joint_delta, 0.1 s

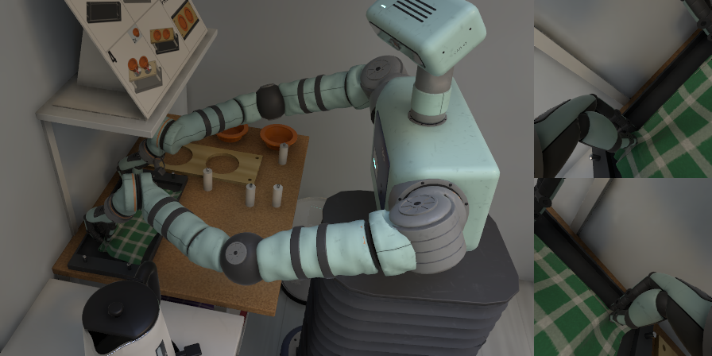R joints 64 32 -50 69 52 -76 76, 670 -150 845, 5 -1 -100, 99 -9 5, 0, tips 13 32 105, 20 40 105, 4 40 106. L joints 72 13 -47 47 47 -67 60, 688 25 845, 5 -1 -100, -99 11 -5, 0, tips 13 -30 105, 21 -41 105, 5 -41 106. Torso joints 236. Base. Camera 331 772 1692, 0 -77 -64, -100 -6 7

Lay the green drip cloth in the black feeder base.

R501499500498500501499500t501517493i496490495m500495497 L502498500494500503497500t501481493i496510496m499505497 B500500500
